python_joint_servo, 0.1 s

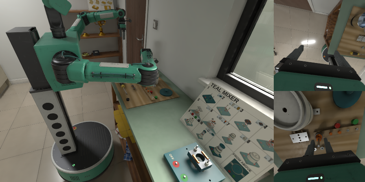R joints 88 24 -92 94 88 -87 70, 591 -51 100, 0 0 -100, 1 -100 0, 33. L joints 133 65 -119 95 108 -99 27, 553 459 313, 0 0 -100, 0 -100 0, 110. Torso joints 602. Base. Camera 183 -943 647, 30 77 -57, 94 -35 3
right.servo_j([1.543, 0.417, -1.614, 1.644, 1.537, -1.514, 1.217])
right.gripper.move(0.033)
left.servo_j([2.317, 1.129, -2.083, 1.650, 1.882, -1.721, 0.465])
left.gripper.move(0.110)
torso.move(0.602)
base.move(0.000, 0.000, 0.000)

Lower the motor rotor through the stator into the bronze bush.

right.servo_j([1.518, 0.411, -1.635, 1.639, 1.505, -1.488, 1.227])
left.servo_j([2.314, 1.132, -2.085, 1.655, 1.879, -1.715, 0.466])
torso.move(0.606)
